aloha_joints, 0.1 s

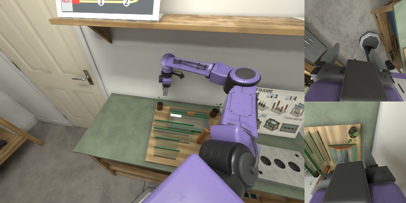R joints 127 68 47 88 -46 -100 -7, 515 -458 204, 1 0 -100, 78 -63 0, 48. L joints 170 79 38 103 -11 -148 82, 400 441 380, 0 0 -100, 0 -100 0, 94. Torso joints 828. Base. Head -37 46. Camera 115 -48 685, 56 -42 -72, -60 -80 0
[2.959, 1.380, 0.656, 1.805, -0.200, -2.591, 1.435, 1.00, 2.221, 1.192, 0.826, 1.527, -0.803, -1.743, -0.115, 0.51, 0.828, 0.000, 0.000, 0.000, -0.644, 0.800]

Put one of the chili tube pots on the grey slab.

[2.957, 1.379, 0.656, 1.804, -0.202, -2.589, 1.433, 1.00, 2.198, 1.172, 0.820, 1.524, -0.814, -1.703, -0.092, 0.55, 0.828, 0.000, 0.000, 0.000, -0.643, 0.800]
